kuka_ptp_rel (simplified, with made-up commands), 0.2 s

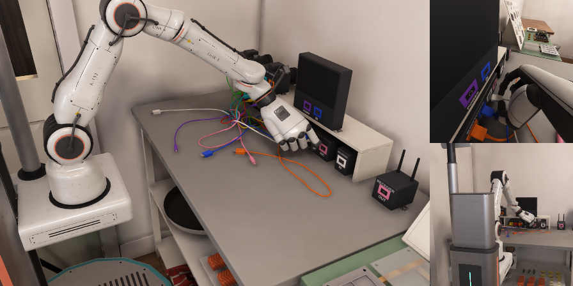R joints 2 25 102 -71 46 128, 744 -141 891, 49 5 -87, 1 -100 -5, 1, tips 22 50 154, 32 81 157, 9 64 88, -15 61 79, -32 60 72. Torso joints 436. Base. Camera 55 -946 1504, 36 78 -51, 91 -42 -1

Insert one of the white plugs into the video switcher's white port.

PTP_REL {A1 0.08, A2 0.46, A3 -0.65, A4 0.18, A5 0.06, A6 -0.33}
GRIP(0.0)
SET_thumb({thumb_x 0.0, thumb_y -1.1, thumb_z 0.6})
SET_index({index_x 0.2, index_y 0.8, index_z 0.8})
